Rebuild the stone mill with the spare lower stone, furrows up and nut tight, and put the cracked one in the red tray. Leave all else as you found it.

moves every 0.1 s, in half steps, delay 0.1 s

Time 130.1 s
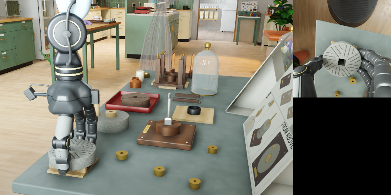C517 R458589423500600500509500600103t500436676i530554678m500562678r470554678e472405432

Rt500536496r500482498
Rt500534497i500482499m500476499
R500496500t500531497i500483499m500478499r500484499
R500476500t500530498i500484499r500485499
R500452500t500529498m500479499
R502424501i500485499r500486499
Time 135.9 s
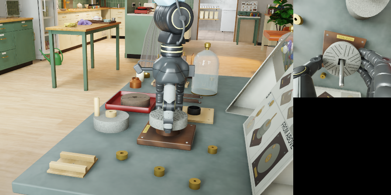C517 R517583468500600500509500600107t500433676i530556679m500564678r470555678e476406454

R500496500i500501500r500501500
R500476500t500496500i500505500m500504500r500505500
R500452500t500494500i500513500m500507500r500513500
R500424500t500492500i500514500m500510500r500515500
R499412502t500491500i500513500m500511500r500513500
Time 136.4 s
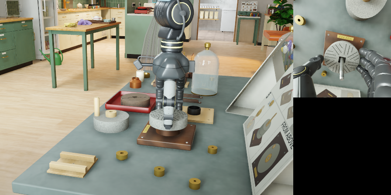C517 R517578468500600500509500600114t500430676i530562679m500568678r470561678e474402454

R499418502t500490500i500511500m500511500r500511500
R490434503t500490500i500510500m500511500r500510500
R472452511t500489500i500511499m500510500r500510499
R450466520t500492501i500510500m500508500r500510500
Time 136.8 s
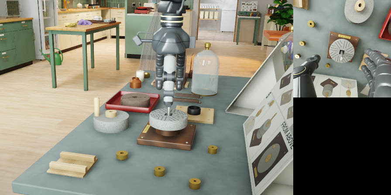C517 R516562469501600500509500600139t500419676i530578679m500582678r470578679e467389452

R425480531t500495501i500507500m500505500r500507500
R408490537t500497500i500503500m500502500
R400496541m500499500
R399500539m500498500
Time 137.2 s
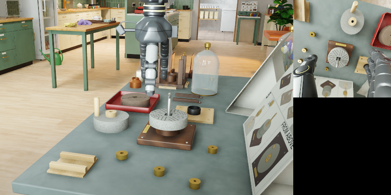C517 R502557475500600500509500600152t500411677i530588678m500591678r470588678e462380458

R401506539m500498500
R408514537
R425524531
R443532523
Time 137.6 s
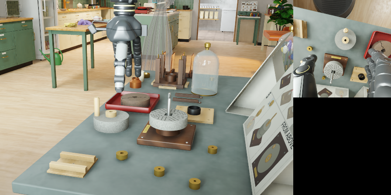C517 R482558483501600500509499600152t500410676i530588678m500588678r470588678e458376471

R469536512
R485536507
R494524501
hold
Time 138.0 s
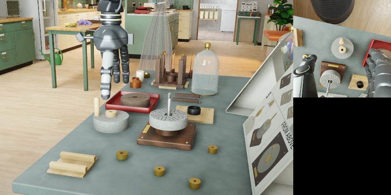C517 R474565486500600500509500600152t500410676i530588678m500588678r470588678e460381480

hold
hold
R499520502t500501500i500499500m500499500r500499500
R499544502t500505500i500496500m500495500r500495500
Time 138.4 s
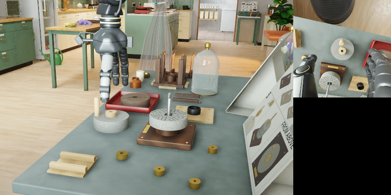C517 R474566486500600500509500600152t500410676i530588678m500588678r470588678e460382481

R497566500t500508500i500492500m500492500r500492500
R500576500t500510500i500490500m500490500r500490500
R498578499t500509499i500490499m500490499r500490499
R500572500t500508499i500490499m500490499r500490499
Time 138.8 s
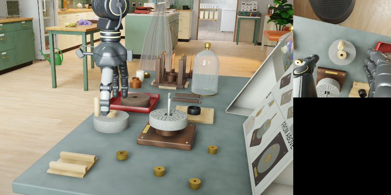C517 R474578486500600500509500600138t500418676i530579679m500579679r470579679e466394485

R499558502t500506500i500490500m500490500r500490500
R500542500t500506500i500490500m500490500r500490500
R500522500t500507500i500489500m500489500r500489500
Rt500508500i500489500m500489500r500489500
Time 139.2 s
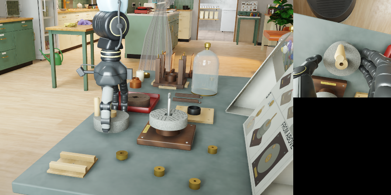C517 R474591487500600500509500600117t500426676i530567678m500566678r470566678e471406489

R498500499t500509499i500495500m500501500r500495500
Rt500509499i500495500m500502500r500495500
Rt500506500
Rt500507501i500494500m500490500r500494500
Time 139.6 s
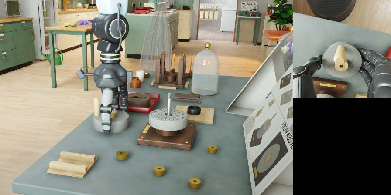C517 R474592486500600500509500600106t500435676i530558678m500564678r470557678e472407489

Rt500520501i500487500m500481501r500487500
Rt500532498i500482499m500477500r500482499
Rr500484499
Rt500536496i500480498m500475499r500480498
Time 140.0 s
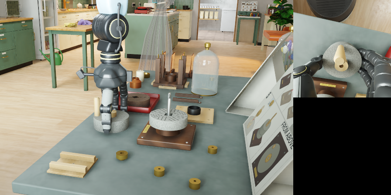C517 R474592487500600500509500600103t500436676i530555678m500562678r470554678e471407490

Rt500534497i500481498r500481498
Rt500532497i500482498m500476499r500482498
Rt500530498m500477499r500483499
Rt500529498i500484499m500478499r500484499
R501496498t500527498m500479499r500485499
R501480498i500485499
R500456500t500526499
R500426500m500481500r500486499
R500404500
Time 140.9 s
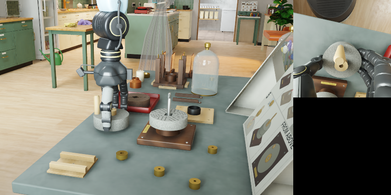C517 R474589486500600500509500600102t500436676i530554678m500561678r470554678e470404489

R504398498
R510404497t500526499i500486499
R518414493m500481499
R526422489
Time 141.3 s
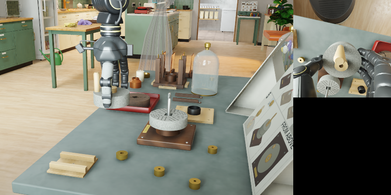C517 R475570486500600500509500600102t500436676i530554678m500561678r470554678e462386482

R535430486
R542442484e477462453
R550454480e486478455
R555464479e496490452
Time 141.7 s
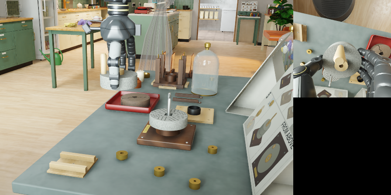C517 R481556483500600500509500600102t500436676i530554678m500561678r470554678e456375472

R566476472e505502449
R574484467e512512450
R586492464e519524447
R596494461e522530447
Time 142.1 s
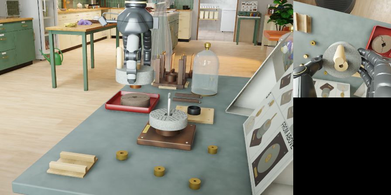C517 R494552478500600500509500600102t500436676i530554678m500561678r470554678e457374462

R593500462e526536452
R581506465
R557516477
R532520487
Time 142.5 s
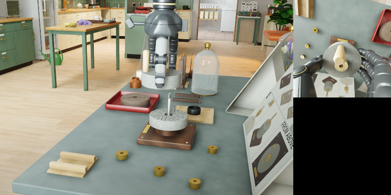C517 R513553470499600500509500600102t500436676i530554678m500561678r470554678e462381452

R511512496
R503500500
hold
hold
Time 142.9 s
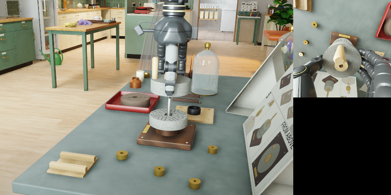C517 R517557468500600500509500600102t500436676i530554678m500561678r470554678e465385451

R497498500
R497502500
R497506500
R499506502
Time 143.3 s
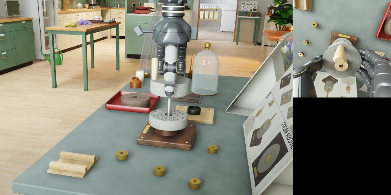C517 R517557468500600500509500600102t500436676i530554678m500561678r470554678e465386451

R500502500
R500496500
hold
hold
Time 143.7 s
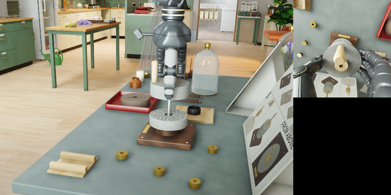C517 R517559469500600500509500600102t500436676i530554678m500561678r470554678e466387451

R500506500
R500520500
R498528499
R500526500
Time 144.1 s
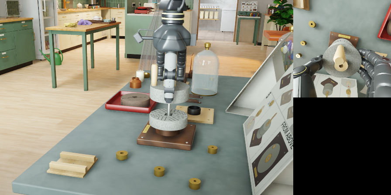C517 R517562468500600500509500600102t500436676i530554678m500561678r470554678e467389452

R497526500
R499526502
R497526500
R500524500
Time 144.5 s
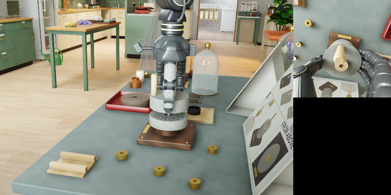C517 R517569469500600500509500600102t500436676i530554678m500561678r470554678e470394453

R498520499
R498516499
R500506500
hold
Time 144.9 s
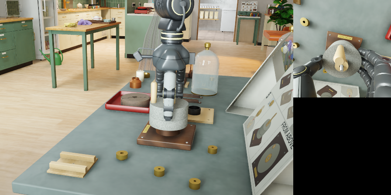C517 R517574468500600500509500600102t500436676i530554678m500561678r470554678e472399453

hold
hold
R500502500t500518500i500494500m500484500r500494500
Rt500509503i500506501m500496503r500506501
Rt500488504i500544495m500513504r500544496
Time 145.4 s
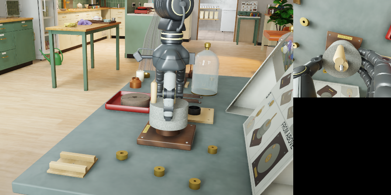C517 R517574469500600500509500600103t500435676i530554678m500561678r470554678e472399454

Rt500474501i500557487m500520502r500558487
Rt500476499i500550484m500525498r500550484
Rt500483497i500527486r500526486
Ri500513491m500509497r500515489
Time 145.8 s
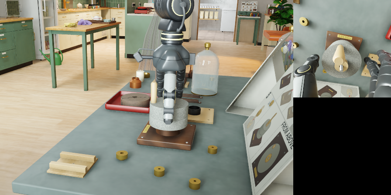C517 R517575469500600500509500600148t500413678i530613666m500585680r470613666e473399454

R498500499t500495498i500510492r500506495
Rr500505496
R498486499t500502499m500497500r500507494
R500464500t500506499m500493500
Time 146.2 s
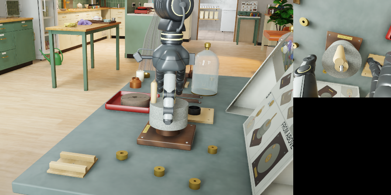C517 R517574469500600500509500600152t500408676i530625657m500590678r470621661e473399454

R500438500t500509500m500491500r500503497
R500416500t500510500m500490500
R497412498499498502500t500510500m500490500
R495422494499494502500t500508500m500490500
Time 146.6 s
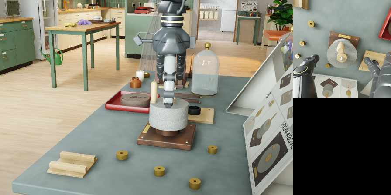C517 R517563468500600500509500600139t500417676i530625657m500579678r470624658e468390452

R481444476500490500500t500507500m500490500
R462462454502488501500t500506500m500489500
R443476433502484501500t500507499m500489500
R432486420500482503500t500507499m500489500
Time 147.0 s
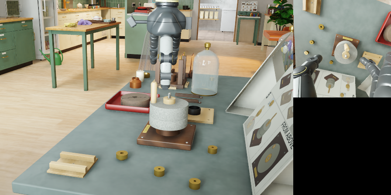C517 R511550462500600500501500600114t500427677i530625657m500565678r470625657e460379447

R432498420499484502500t500508500m500489500
R435506427500486500500t500508500m500489500
R443514436500486500500t500509500m500488500
R450524440500486500500t500509500m500488500
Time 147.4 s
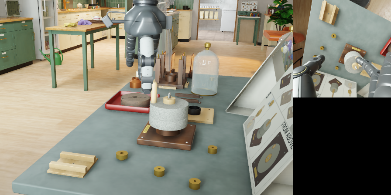C517 R498550446501600500489500599092t500436676i530625657m500551678r470625657e454374436

R458538449499486502500t500509500m500488500
R464552458499488502500t500509500m500489500
R471566466500488500500t500509500m500495500
R478578476500486500500t500509500m500495500
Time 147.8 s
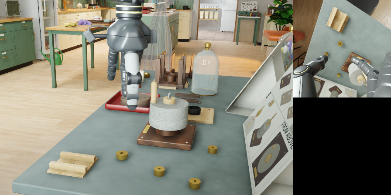C517 R489559436500600500480500598068t500446676i530625657m500538678r470625657e455377430

R486586482500484500500t500510500
R493594492500484500500t500511500
R495586496500488500500t500512500
R498568499t500507499i500498502m500488497r500498502
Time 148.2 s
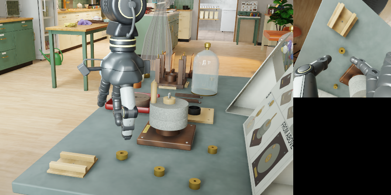C517 R486577433500600501469499595054t500457676i530625657m500534678r470625657e465392429

R500540500498498499500t500501500i500499500m500499500r500501500
R500516500t500502500
Rt500502500i500502498
Ri500503497m500503500
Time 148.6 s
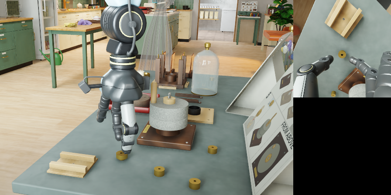C517 R486584433500600500467500595047t500462676i530620661m500532678r470625657e470401432

R500500500i500503497
Ri500505496
Rt500501500i500505496
R500500503
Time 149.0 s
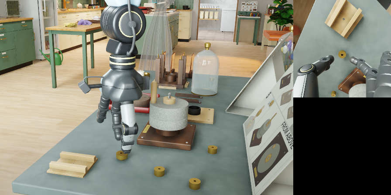C517 R486584433500600500467500595047t500463676i530621660m500534678r470624657e470401432

hold
hold
hold
R498516499
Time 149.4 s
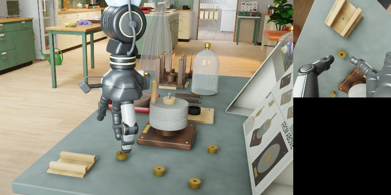C517 R487584434500600500467500595047t500464676i530625657m500534678r470624657e470401433

R498530499
R498536499
R500532500
R498526499
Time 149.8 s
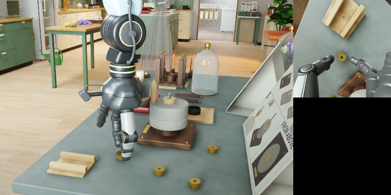C517 R486589433500600500467500595047t500464676i530625657m500534678r470624657e473405433

R498520499
R500510500
hold
hold
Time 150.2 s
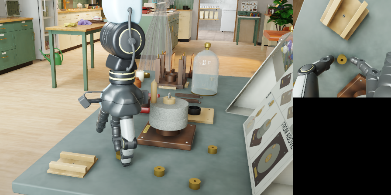C517 R486593433500600500467500595046t500464676i530625657m500534678r470624658e474409435

R500502500t500502500m500499500
R500504500t500505500m500495500
Rt500508500m500492500
Rt500511500m500489500
Rt500512500m500489500
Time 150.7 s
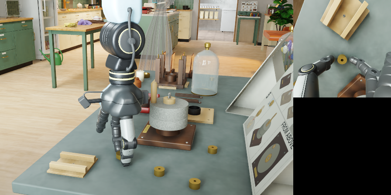C517 R486593433500600500467500595041t500466676i530625657m500530678r470624658e475409435

Rt500503499i500499500m500497499
Rt500509497i500496503m500488496r500497502
R499500502t500514495i500493506m500480492r500494505
R499482502t500516495i500492506m500479492r500491507
